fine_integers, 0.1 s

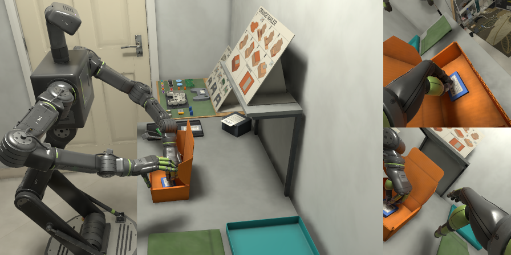R 405 -353 965, 49 18 -85, 80 29 52, 96, tips 15 -10 124, 21 104 125, 4 104 125, -13 105 122, -28 103 103. L 432 -164 806, -1 0 -100, -13 99 1, 0, tips 14 -43 123, 21 -51 126, 4 -50 124, -12 -51 122, -27 -53 110. Base. Camera 466 -1481 1850, 4 85 -52, 100 -6 -1
40524,-35270,96478,15780,22560,6372,9600,1462,-1007,12366,2143,10416,12473,374,10434,12526,-1273,10457,12163,-2800,10251,10332,43157,-16363,80555,1985,-31274,-78,0,1431,-4344,12348,2118,-5100,12583,392,-5045,12436,-1221,-5114,12163,-2710,-5321,10959,0,0,0

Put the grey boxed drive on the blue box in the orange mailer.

40520,-35275,96474,15773,22553,6371,9600,1473,-938,12394,2136,10449,12503,379,10454,12524,-1268,10477,12158,-2817,10280,10317,43124,-16288,79839,2009,-31298,-46,0,1694,-5581,11868,2013,-4209,12260,410,-4914,12341,-1222,-5107,12163,-2715,-5314,10959,-1,-3,0
